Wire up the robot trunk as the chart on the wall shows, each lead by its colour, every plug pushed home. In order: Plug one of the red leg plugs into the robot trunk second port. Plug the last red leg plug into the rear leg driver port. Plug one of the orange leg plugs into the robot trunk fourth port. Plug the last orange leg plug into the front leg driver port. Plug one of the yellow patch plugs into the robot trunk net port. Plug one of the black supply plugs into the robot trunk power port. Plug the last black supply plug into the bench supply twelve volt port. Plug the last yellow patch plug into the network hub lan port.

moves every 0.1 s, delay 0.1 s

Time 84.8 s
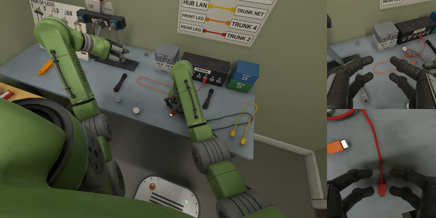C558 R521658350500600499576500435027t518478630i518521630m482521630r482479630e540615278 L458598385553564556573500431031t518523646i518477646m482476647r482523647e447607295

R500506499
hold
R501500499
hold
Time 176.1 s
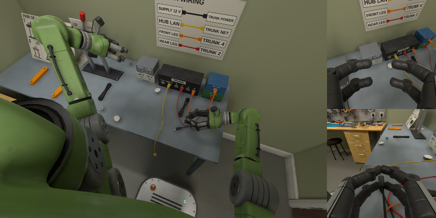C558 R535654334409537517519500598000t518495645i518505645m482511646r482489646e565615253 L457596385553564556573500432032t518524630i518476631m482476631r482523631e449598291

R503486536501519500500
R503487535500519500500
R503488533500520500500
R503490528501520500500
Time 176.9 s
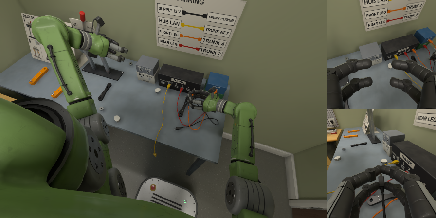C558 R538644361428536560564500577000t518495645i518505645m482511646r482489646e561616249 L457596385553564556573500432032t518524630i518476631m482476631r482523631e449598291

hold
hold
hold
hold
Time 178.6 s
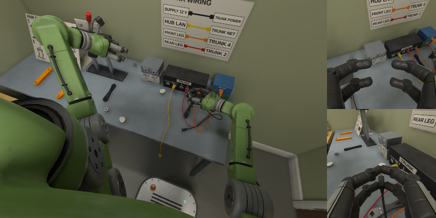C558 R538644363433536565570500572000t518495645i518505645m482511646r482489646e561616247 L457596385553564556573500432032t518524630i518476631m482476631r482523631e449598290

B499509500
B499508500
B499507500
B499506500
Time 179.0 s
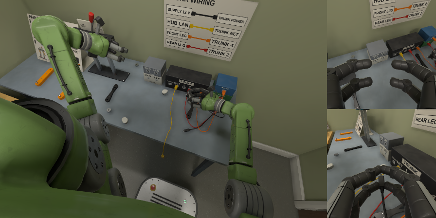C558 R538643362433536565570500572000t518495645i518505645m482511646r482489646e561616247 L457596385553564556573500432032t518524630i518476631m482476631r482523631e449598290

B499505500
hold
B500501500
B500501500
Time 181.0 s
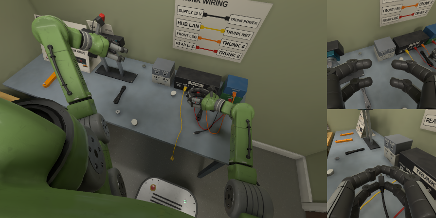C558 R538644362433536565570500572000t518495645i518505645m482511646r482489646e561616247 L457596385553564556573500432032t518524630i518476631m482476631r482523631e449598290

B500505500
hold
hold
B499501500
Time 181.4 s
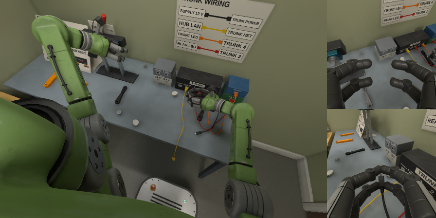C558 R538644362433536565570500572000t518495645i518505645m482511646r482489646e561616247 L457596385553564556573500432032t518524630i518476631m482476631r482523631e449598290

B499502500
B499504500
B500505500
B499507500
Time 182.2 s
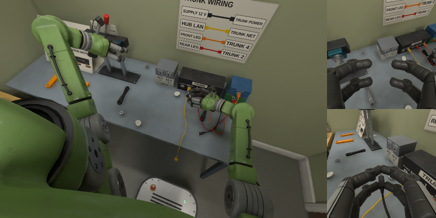C558 R538644362433536565570500572000t518495645i518505645m482511646r482489646e561616247 L457596385553564556573500432032t518524630i518476631m482476631r482523631e449598290

B498511500
B499510500
B499510500
L501499499 B499510500
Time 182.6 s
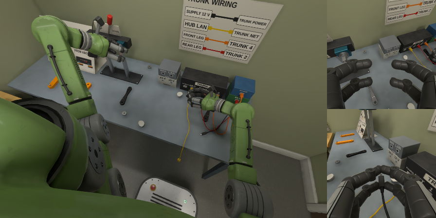C558 R538643363433536565570500572000t518495645i518505645m482511646r482489646e561616247 L457596385553564556573500432032t518524630i518476631m482476631r482523631e449598290

B499510500
B499509500
B499507500
B499506500
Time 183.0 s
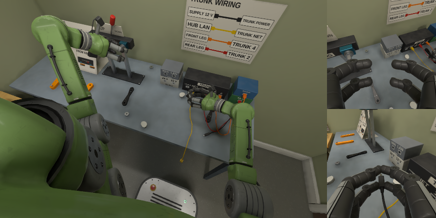C558 R538644362433536565570500572000t518495645i518505645m482511646r482489646e561616247 L457596385553564556573500432032t518524630i518476631m482476631r482523631e449598290

B499504500
B499503500
hold
B500501500
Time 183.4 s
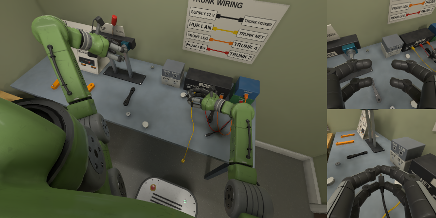C558 R538644362433536565570500572000t518495645i518505645m482511646r482489646e560616247 L457596385553564556573500432032t518524630i518476631m482476631r482523631e449598290

B500502500
B500504500
B499505500
B499507500
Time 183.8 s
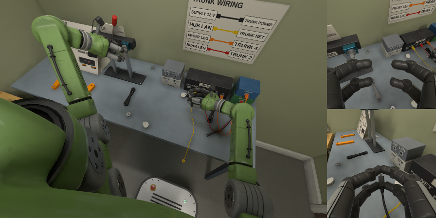C558 R538644363433536565570500572000t518495645i518505645m482511646r482489646e560616247 L457596385553564556573500432032t518524630i518476631m482476631r482523631e448598291

B499508500
B499509500
B499510500
B499511500
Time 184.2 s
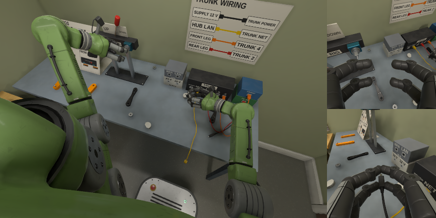C558 R538644362433536565570500572000t518495645i518505645m482511646r482489646e561616247 L457596385553564556573500432032t518524630i518476631m482476631r482523631e449598290

B499511500
B498510500
B498510499
B499510499
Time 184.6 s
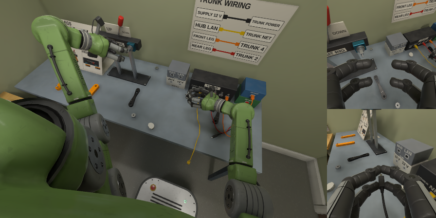C558 R538644362433536565570500572000t518495645i518505645m482511646r482489646e561616247 L457596385553564556573500432032t518524630i518476631m482476631r482523631e449598290

B499510500
B499509500
B499507500
B499506500
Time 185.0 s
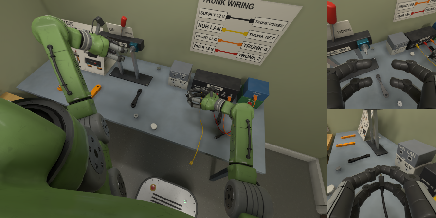C558 R538644362433536565570500572000t518495645i518505645m482511646r482489646e561616247 L457596385553564556573500432032t518524630i518476631m482476631r482523631e449598290

B499504500
B500503500
hold
B500501500
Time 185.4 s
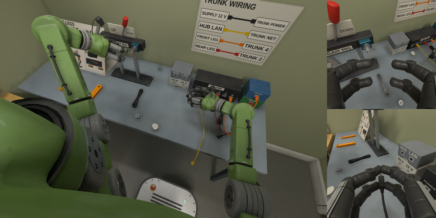C558 R538643363433536565570500572000t518495645i518505645m482511646r482489646e560616247 L457596385553564556573500432032t518524630i518476631m482476631r482523631e449598291

B499501500
hold
hold
hold
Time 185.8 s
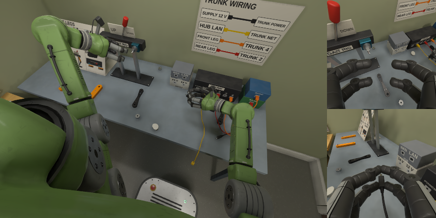C558 R538644362433536565570500572000t518495645i518505645m482511646r482489646e560616247 L457596385553564556573500432032t518524630i518476631m482476631r482523631e449598290

hold
hold
R502502500500505500500
R502505501500510500500
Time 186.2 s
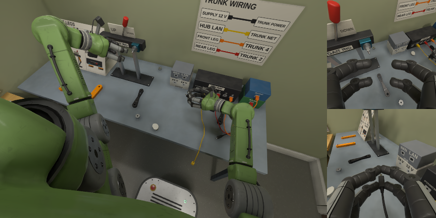C558 R538644363433536565570500572000t518495645i518505645m482511646r482489646e560616247 L457596385553564556573500432032t518524630i518476631m482476631r482523631e448598290

R503509501500515500500
R505511503501518500500
R506514504501519500500
R506516505500520500500
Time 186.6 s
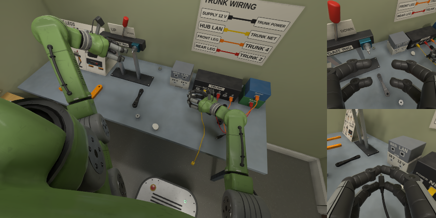C558 R540648365449536578584500555000t518495645i518505645m482511646r482489646e558618241 L457596385553564556573500432032t518524630i518476631m482476631r482523631e449598291

R506517506500520500500
R506516506500521500500
R507516505500521500500
R506515505500520499500e496492501
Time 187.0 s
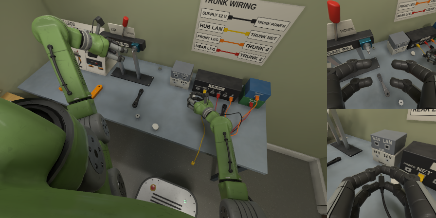C558 R543655368472536589596501530000t518495645i518505645m482511646r482489646e555618236 L457596385553564556573500432032t518524630i518476631m482476631r482523631e449598291

R505512504501516499500
R504508503501512500500
R504507502500509500500
R501506502500507500500e498492508 Le500501500
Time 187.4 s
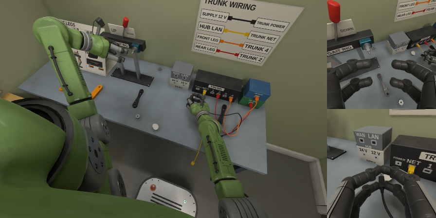C558 R546660370491536593600500509000t518495645i518505645m482511646r482489646e554615238 L457597385553564556573500432032t518524630i518476631m482476631r482523631e449599290

R501507503500508500500e498517501 Le499501501
R504509505500512500500e497539498 Le499501501
R508509507500516500500e496542503 Le500500501
R508510508500519500500
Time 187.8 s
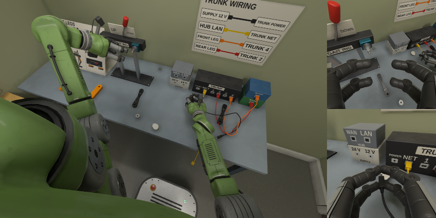C558 R547663372504536593600500496000t518495645i518505645m482511646r482489646e553618239 L457596385553564556573500432032t518524630i518476631m482476631r482523631e449598291

R507508510501520500500
R506505511501518500500
R505503511500515500500
R504502508500509500500
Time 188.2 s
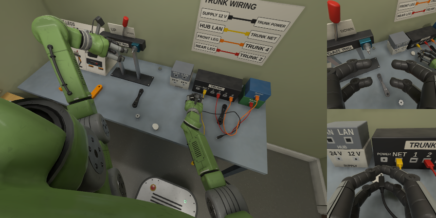C558 R550667376527536589596500471000t518495645i518505645m482511646r482489646e550629245 L457596385553564556573500432032t518524630i518476631m482476631r482523631e449598290

R503501505500504500500
R502500502
hold
hold
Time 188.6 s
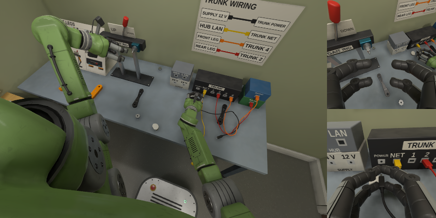C558 R551667379532536588594500466000t518495645i518505645m482511646r482489646e548629250 L457596385553564556573500432032t518524630i518476631m482476631r482523631e449598290

hold
hold
R503499506500501500500
R506499513
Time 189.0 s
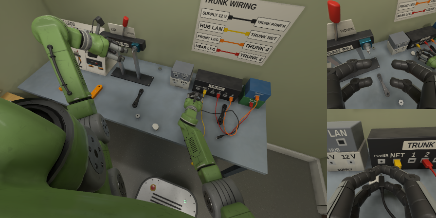C558 R551667379532536588594500466000t518495645i518505645m482511646r482489646e548629250 L457596385553564556573500432032t518524630i518476631m482476631r482523631e449598290

R507499518500502499500
R508500519500502499500
R506500517500502500500
R505499512
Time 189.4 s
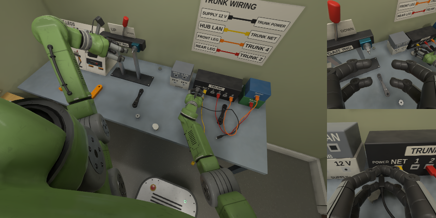C558 R554667387535536587593499463000t518495645i518505645m482511646r482489646e547628257 L457596385553564556573500432032t518524630i518476631m482476631r482523631e449598290

R503498505
hold
hold
hold
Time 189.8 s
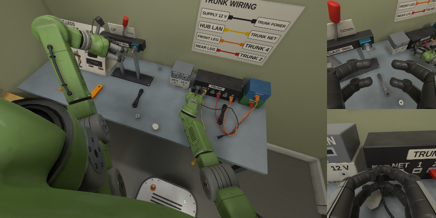C558 R555667389535536587593500463000t518495645i518505645m482511646r482489646e547627261 L457596385553564556573500432032t518524630i518476631m482476631r482523631e449598290

R501500502
R502500505
R503499506
R502499505501500500500e500504506 Le501500501
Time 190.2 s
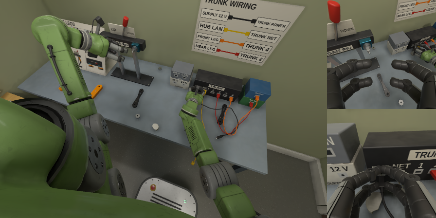C558 R555667391535536587593500463000t518495645i518505645m482511646r482489646e547626262 L457596385553564556573500432032t518524630i518476631m482476631r482523631e449598290

R502500505503500499500e500513504 Le501500501
R502500505505500498500e500520502 Le500500501
R503500506506500498500e500522502 Le500500501
R504498507506500498500r500540472e500519502 Le501500501
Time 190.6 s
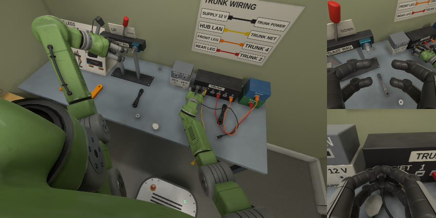C557 R556668392536532588593499463000t518495645i518505645m482511646r482490645e547631264 L457596385553564556573500432032t518524630i518476631m482476631r482523631e449598291

R504497509e500509505
R505496511r500540473e500501508
hold
Rm500460473
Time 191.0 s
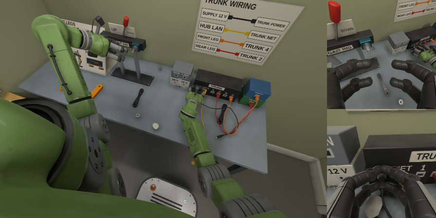C557 R556668394536529589593499463000t518495645i518505645m482511645r482490645e548636264 L457595386553564556573500432032t518524630i518476631m482476631r482523631e449598292

R504497507
R502499502
R502499500500500501500
R501498499498500501500
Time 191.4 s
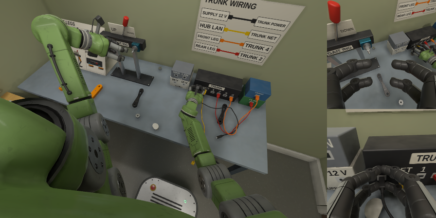C557 R556667393536529589593500463000t518495645i518505645m482512645r482490645e548636263 L457595386553564556573500432032t518524630i518476631m482476631r482523631e449598291

R501499499498500501500
R500499499
hold
Rr500540472
Ri500464473r500540473
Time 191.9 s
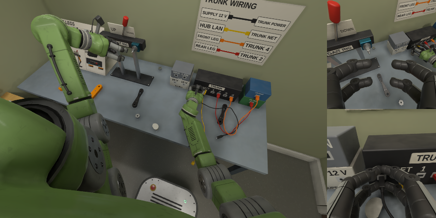C558 R556667393536532588593500463000t518495645i518505645m482512645r482490646e547636262 L457595385553564556573500432032t518524630i518476631m482476631r482523631e449598291

Rt500516489i500474482m500469482r500530482
Rt500499498i500496496m500490495r500509495
Rt500487502i500513501m500506501r500493501
R501499499t500487502i500515502m500508501r500491501
Rm500508501r500490501
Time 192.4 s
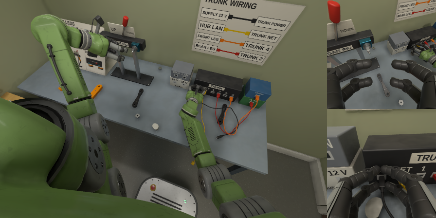C558 R556667393536531588593500463005t518488645i518509644m482514646r482487646e547636262 L457595385553564556573500432032t518524630i518476631m482476631r482523631e449598291

Rr500494501
Rm500502500r500498500
Rm500499500r500501500
Rm500499500
hold
R500497497
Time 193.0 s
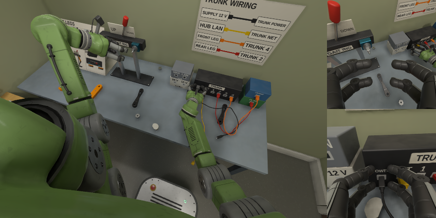C558 R556667393536531588593500463022t518481646i518519646m482520647r482480647e547636262 L457595385553564556573500432032t518524630i518476631m482476631r482523631e449598291

R499494496
R498490494
R498489492
R498487490500496500500
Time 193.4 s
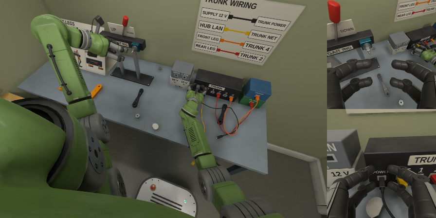C558 R555664391535531588593500463022t518481646i518519646m482520647r482481647e547636261 L457596385553564556573500432032t518524630i518476631m482476631r482523631e449598290

R499487489499491500500
R500487488499486500500
R499487487500482500500e511509478 Le500499501
R499488486500481500500
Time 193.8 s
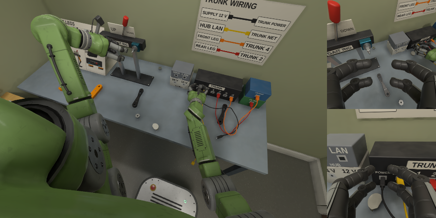C558 R554659387523533592597500476022t518481646i518519646m482519647r482481647e550638254 L457595385553564556573500432032t518524630i518476631m482476631r482523631e449598291

R499488486500481500500
R499490485500481500500
R500492485500481500500
R500494484500480500500
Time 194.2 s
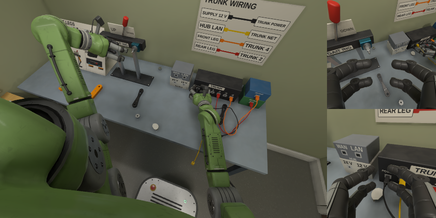C558 R553655381498533594600500503022t518481646i518519646m482519647r482481647e554641246 L457596385553564556573500432032t518524630i518476631m482476631r482523631e449598291

R499494484500480500500
R499496483500480500500
R499497483499480500500
R499499483499480500500
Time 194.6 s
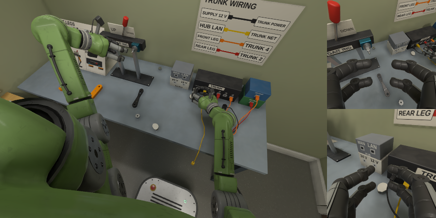C558 R551653374469534589594499533022t518481646i518519646m482519647r482481647e557641243 L457596385553564556573500432032t518524630i518476631m482476631r482523631e449598291

R499499483500480500500
R499500483499480500500
R499500483499480500500
R499500483499480500500
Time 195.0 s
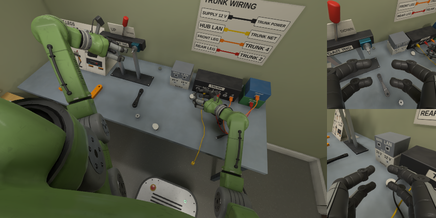C558 R550653368449534579584499554022t518481646i518519646m482519647r482481647e559641244 L457596385553564556573500432032t518524630i518476631m482476631r482523631e449598291

R499500484499480500500
R499501484499480500500
R499501483499480500500
R499501483499479499500
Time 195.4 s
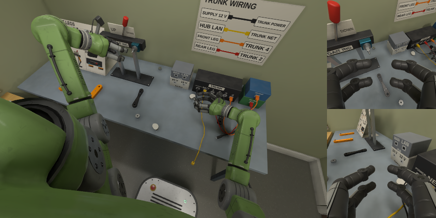C558 R549653361430534563567499575022t518481646i518519646m482519647r482481647e564639249 L457596385553564556573500432032t518524630i518476631m482476631r482523631e448598291

R499501483498479499500
R499501483498480499500
R499501483498480499500
R498501484499480499500
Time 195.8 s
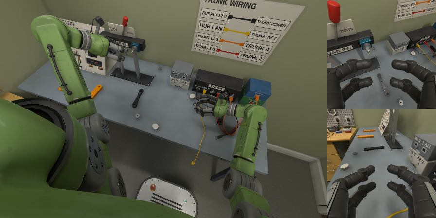C558 R548653353414535538540499592022t518481646i518519646m482519647r482481647e569635259 L457596385553564556573500432032t518524630i518476631m482476631r482523631e448598290

R498501484499480499500
R498501483498480499500
R498500483498480499500
R498500484499480499500
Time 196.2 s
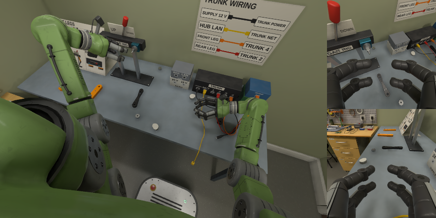C558 R547653347408535517517499598022t518481646i518519646m482519647r482481647e572631265 L457596385553564556573500432032t518524630i518476631m482476631r482523631e448598290

R498501485499481499500
R498501487499483499500
R499500489499487499500
R499499492499492499500
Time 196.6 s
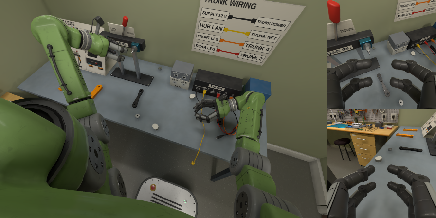C558 R546653340407536494493499600022t518481646i518519646m482519647r482481647e574625273 L457596385553564556573500432032t518524630i518476631m482476631r482523631e448598290

R499499493
R500499495500499500500
hold
hold
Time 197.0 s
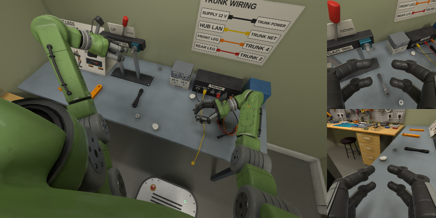C558 R546653338407536489488500599022t518481646i518519646m482519647r482481647e574623274 L457596385553564556573500432032t518524630i518476631m482476631r482523631e448598290

hold
B500496500
B499486500
B498471500
B498456500
